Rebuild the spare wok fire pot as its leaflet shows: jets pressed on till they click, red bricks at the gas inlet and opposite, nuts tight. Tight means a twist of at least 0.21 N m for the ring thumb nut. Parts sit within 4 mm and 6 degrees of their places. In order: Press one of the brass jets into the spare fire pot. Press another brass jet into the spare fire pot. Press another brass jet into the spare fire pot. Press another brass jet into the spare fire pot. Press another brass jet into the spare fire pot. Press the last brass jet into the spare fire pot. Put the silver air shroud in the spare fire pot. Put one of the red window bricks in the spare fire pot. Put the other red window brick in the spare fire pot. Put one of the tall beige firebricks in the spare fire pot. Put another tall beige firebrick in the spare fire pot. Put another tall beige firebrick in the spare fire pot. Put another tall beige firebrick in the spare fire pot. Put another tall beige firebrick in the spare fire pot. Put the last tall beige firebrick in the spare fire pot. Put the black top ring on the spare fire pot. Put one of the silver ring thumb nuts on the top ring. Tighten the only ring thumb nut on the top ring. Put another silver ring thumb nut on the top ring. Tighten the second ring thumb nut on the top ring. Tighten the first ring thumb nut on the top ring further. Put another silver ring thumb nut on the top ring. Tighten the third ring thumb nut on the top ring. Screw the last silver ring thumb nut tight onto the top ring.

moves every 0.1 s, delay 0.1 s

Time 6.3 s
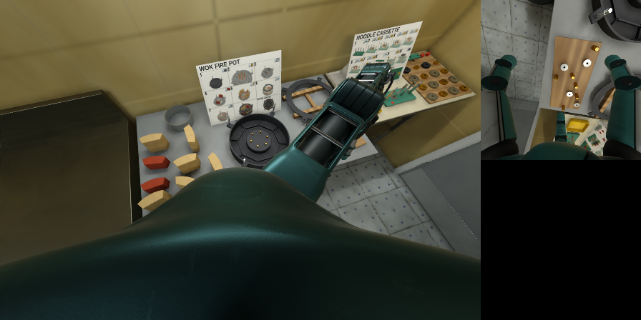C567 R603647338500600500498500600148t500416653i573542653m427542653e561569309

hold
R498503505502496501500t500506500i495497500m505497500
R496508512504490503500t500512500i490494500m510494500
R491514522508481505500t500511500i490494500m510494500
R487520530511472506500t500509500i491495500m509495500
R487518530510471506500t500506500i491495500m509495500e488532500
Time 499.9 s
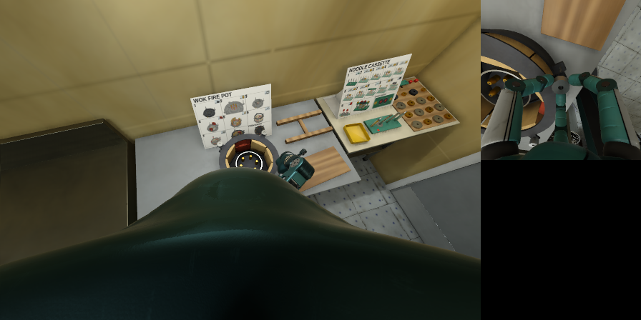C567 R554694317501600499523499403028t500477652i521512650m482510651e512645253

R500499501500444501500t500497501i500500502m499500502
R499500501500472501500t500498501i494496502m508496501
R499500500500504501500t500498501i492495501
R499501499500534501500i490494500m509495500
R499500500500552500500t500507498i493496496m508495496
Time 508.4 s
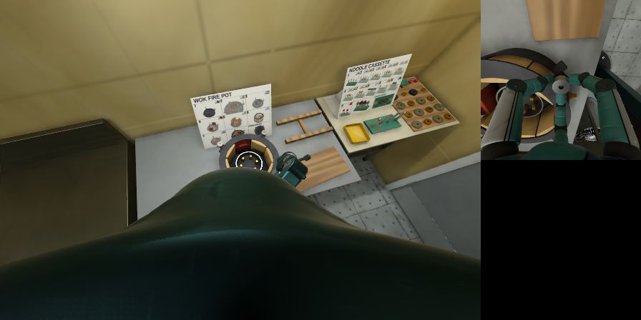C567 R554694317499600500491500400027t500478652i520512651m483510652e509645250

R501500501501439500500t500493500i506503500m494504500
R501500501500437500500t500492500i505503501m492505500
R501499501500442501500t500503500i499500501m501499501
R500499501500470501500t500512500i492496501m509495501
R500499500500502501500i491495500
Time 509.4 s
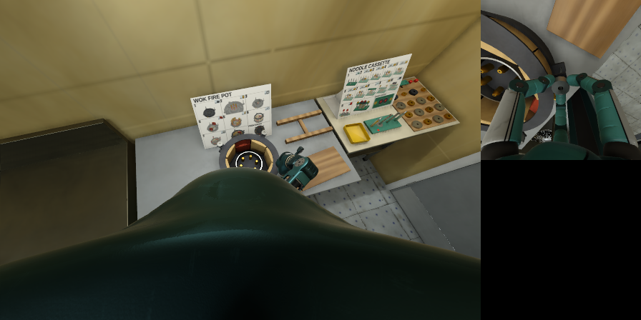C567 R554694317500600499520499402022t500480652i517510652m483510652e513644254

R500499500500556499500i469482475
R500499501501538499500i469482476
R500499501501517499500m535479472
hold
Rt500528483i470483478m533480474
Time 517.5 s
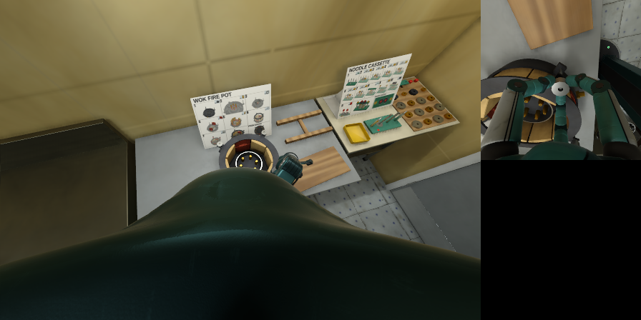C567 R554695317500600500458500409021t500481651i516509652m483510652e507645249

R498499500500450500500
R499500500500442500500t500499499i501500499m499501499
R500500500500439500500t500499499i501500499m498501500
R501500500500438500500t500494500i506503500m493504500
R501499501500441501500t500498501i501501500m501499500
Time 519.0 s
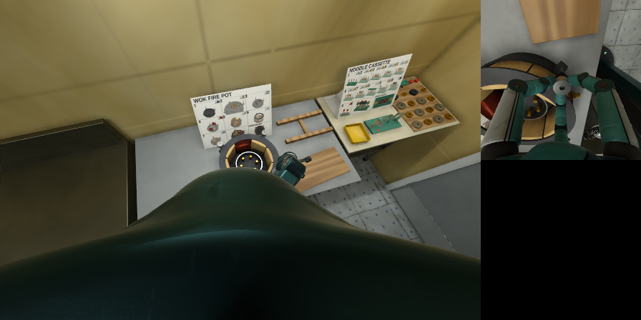C567 R554695317499600499464499407021t500482651i518511651m485509651e508645249

R501499498500476499500t500499500i501500500m499501500
R501500498500455499500t500499500i501501500m499501500
R501500499500443500500t500499500i502501500m499501499
R501500500500439500500t500497500i503502500m498501499
R501500501500438500500t500493500i506503500m493504500
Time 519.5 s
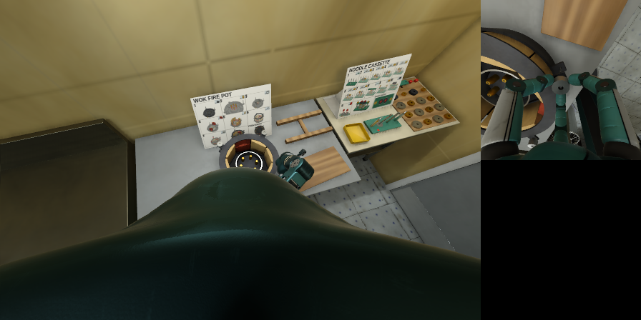C567 R554695317500600499525499403028t500478652i521512651m482510651e511645252

R501500501500438501500i502501501m496502501
R500499501500458501500t500498500i496497501m504497501
R500499500500490501500t500498501i492495501m508495501
R499500499500522501500i490494501m510494501
R500500499500546500500t500501500i500500499m501499499
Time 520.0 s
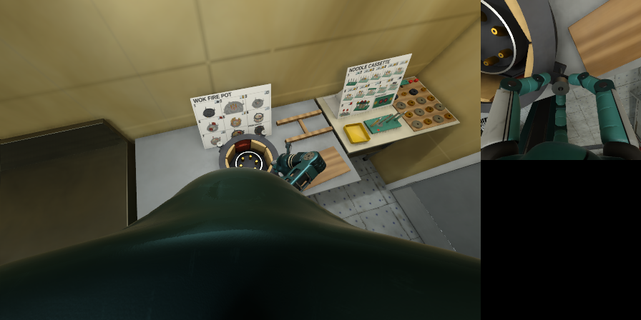C567 R554695317500600500577500436031t500471652i519511653m482511653e520642260

R499500500500558500500t500513495i487492491m515491490
R498500501500562500500t500524489i475485481m528484479
R499500502501561500500t500527485i469482475m534481472
R499499503501559499500t500524487m533481474
R500498503501543499500t500514494i482490489m519489488
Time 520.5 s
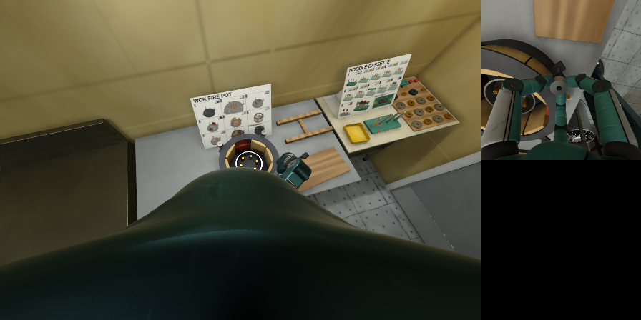C567 R554695316499600499486499401021t500477650i515508650m485509651e510645251

R501498504501514498500t500501500i499499500m501499500
R501498503501485499500t500499500i501501500m499501500
R501499503500461500500t500498500i501501500m499501500
R501500502500446500500t500498500i501501500m498501500
R501499502501440500500t500497500i501501500m498501500
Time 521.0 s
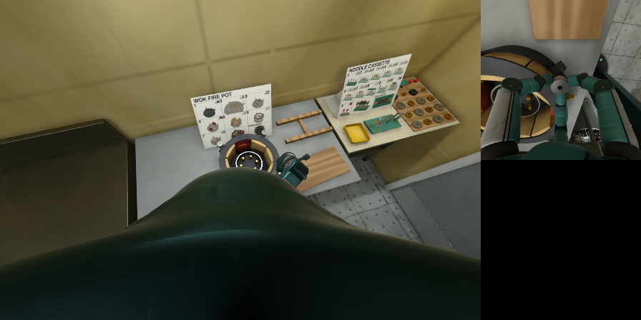C567 R554695317500600499496499400027t500475650i518511651m483510652e509645250

R501499502501438500500t500498500i501501499m497501500
R501499501500438500500t500501500
R500499501500450501500t500501502i499499502m499501501
R500499501500479502500t500506502i494496502m499501501
R500500500500512501500t500509502i493496502
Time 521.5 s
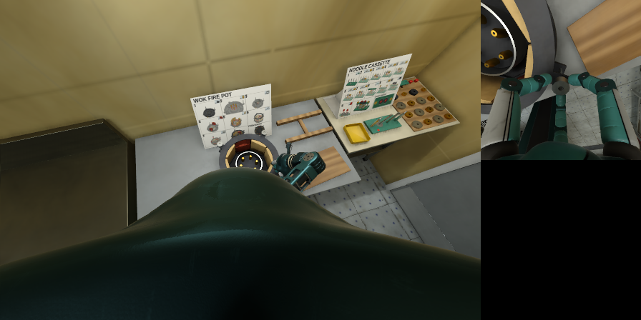C567 R554695317500600500581500441031t500474652i519511652m480512652e520643260

R500500499499540500500t500511500i496498500
R498500498499555500500t500503498i493496496m508495497
R498501498500561500500t500513491i478488485m523487487
R498501498500562500500t500523484i466481473m534481476
R498500499501560500500t500525484i465480470m535480474
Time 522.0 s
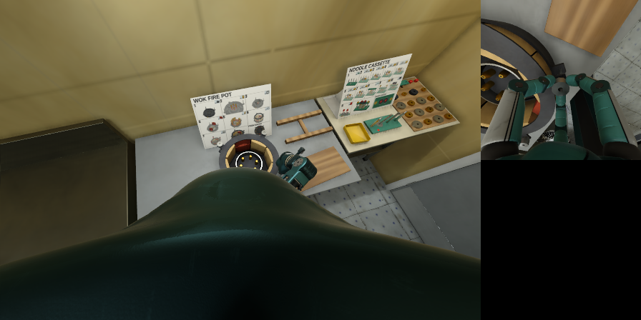C567 R554695317500600499514499401022t500481651i516509652m482511652e513645254

R498499499501551499500t500518490i474485482m525486484
R497498500501523499500t500505499i492496497m508495497
R497499500501493499500t500499501i501501501m500500501
R498499500500467500500t500498500i501501500m499501500
R498500499500450500500t500498500i501501500m498501500
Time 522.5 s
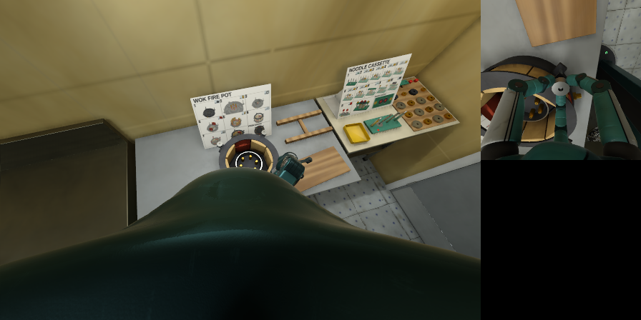C567 R554695317500600500473500404025t500480652i517510653m481511652e507645249

R499500500500441500500t500499499i501501499m498501499
R500500501500439500500t500495499i507504499m494503500
R501500501500439501500t500492500i508505499
R501500501500444501500t500501501i501501500m501499501
R501499501500471501500t500509501i501501500m509495500
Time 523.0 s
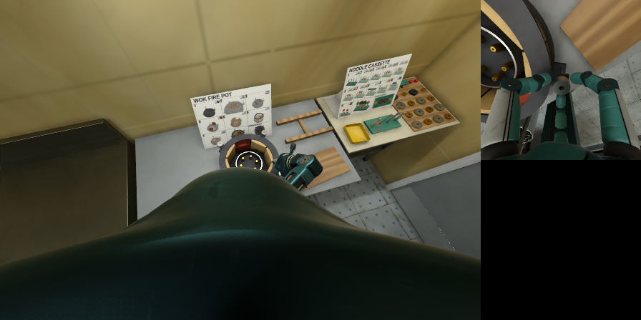C567 R554695317500600500570500428040t500472652i525514652m476514652e517644258

R501499500500502500500t500511500i501500500m510494500
R500500499499533500500t500508500i499500500
R500500499500552500500t500505496i489494496m509495495
R501500500500561500500t500516490i476486488m520488486
R502500500500561499500t500526483i467481478m530483476
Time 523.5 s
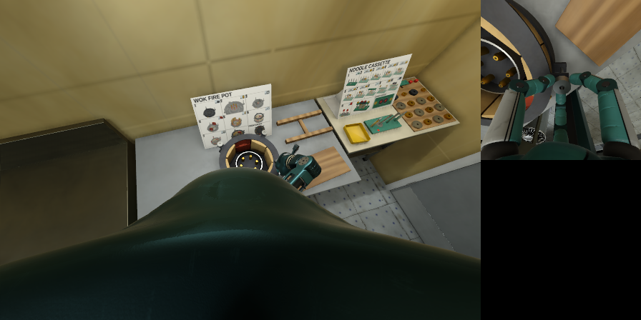C567 R554695317500600499551500414026t500480653i522513651m483510653e516644256

R502499500500559499500t500528483i469482478m529483476
R502499500501556499500m529483477
R502498499501539498500t500526484
R502498499501517498500i470482478
R502498499500504499500i470481478
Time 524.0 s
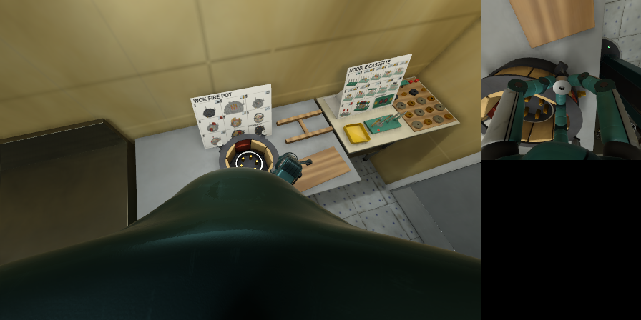C567 R554695317500600500456500410021t500482651i519511650m486508650e507645248

hold
hold
R502498498500492499500t500516492i480488489m518489488
R502498498500482499500t500503499i496498499m503498499
R502499498500465500500t500499500i501500500m499500500
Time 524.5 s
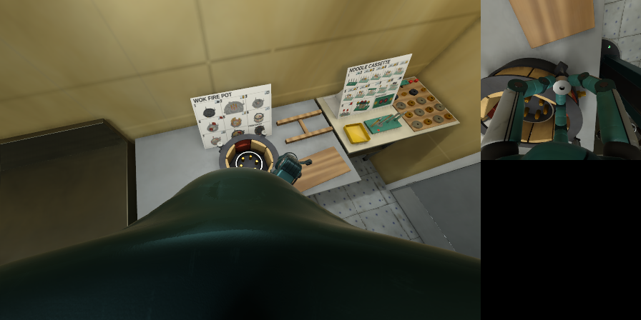C567 R554695317500600500462500408022t500481651i519511650m485509651e507645248

R502499498499450500500t500499500i501501500m499500500
R502500499500441500500t500499499i501501499m499500499
R502500500500438500500t500499499i502501500m499500499
R501500501500437501500t500494500i505503501m494504500
R501499501500440501500t500497501i502501502m496502501
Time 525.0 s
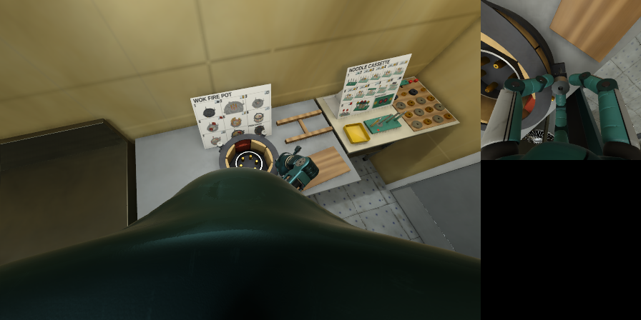C567 R554695317501600499550499413029t500477651i521512650m482510651e514644255

R500499501501466501500t500497502i496498502m497502502
R500499500501499501500t500498501i492495501m498501501
R499500499500530500500i490494500
R499500499499549500500t500506498i495497497m506496498
R499500499500559500500t500519493i483490489m521488490
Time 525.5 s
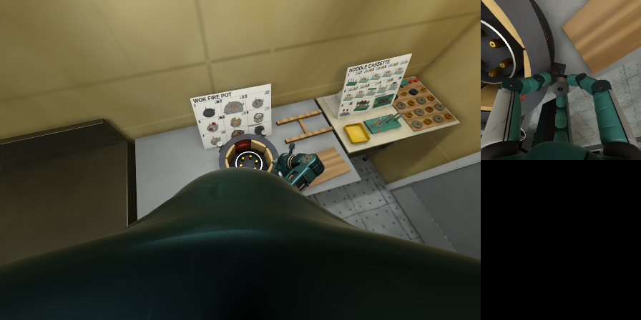C567 R554695317500600500561500421032t500472653i517510653m477513652e518643258

R499500500500561500500t500528486i472484477m532481479
R498500500501560500500t500526485i468482474m532481476
R498499500501557499500t500522487i471483478m529483479
R498498501501535499500t500510496i486492493m514492493
R498498501501505499500t500499500i500500501m500500501
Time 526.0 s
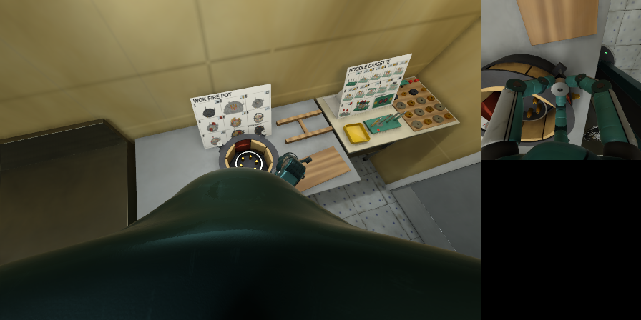C567 R554695317499600500464499407022t500481650i515509651m483510650e508645249

R498499501500476500500t500498500i501501500m499501500
R499500500499455500500t500498500i501501500m499501500
R500500500500443500500t500498500i501501499m498501499
R501500501501439500500t500497500i502501499m497502500
R501500501501438500500t500495501i507504500m495503501
